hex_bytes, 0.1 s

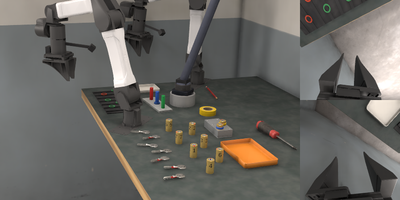R -19 505 2231, -11 99 2, -49 -3 -87, 75. L -292 513 1827, 2 100 -1, -32 0 -95, 35. Camera 1481, 1 31 95, 100 -2 0

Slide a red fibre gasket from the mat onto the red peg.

8008008008008008000008E67578028037F5763889
